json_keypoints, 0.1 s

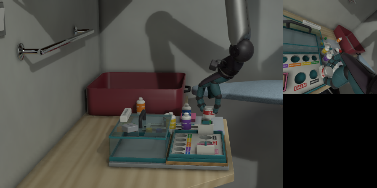R 396 83 130, 0 -1 -100, 93 -37 1, 33, tips 15 21 124, 24 69 125, 6 69 125, -10 42 56, -22 41 51. Base. Camera -86 1557 541, 44 -87 -23, -90 -44 -2
{"arm": {"points": [395.9, 84.1, 250.2, 371.8, 93.1, 130.0, 421.1, 73.5, 130.3], "thumb": [14.7, 20.7, 124.3], "index": [24.0, 68.9, 125.5], "middle": [6.1, 68.6, 125.2], "ring": [-10.2, 41.6, 56.2], "little": [-21.7, 41.4, 50.9]}, "base": [0.0, 0.0, 0.000]}

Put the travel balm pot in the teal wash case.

{"arm": {"points": [385.9, 142.4, 212.5, 368.5, 148.9, 92.4, 404.0, 134.8, 92.6], "thumb": [15.8, 38.4, 120.3], "index": [22.7, 59.9, 123.4], "middle": [6.0, 60.6, 123.1], "ring": [-10.1, 43.1, 55.7], "little": [-21.2, 41.0, 51.4]}}
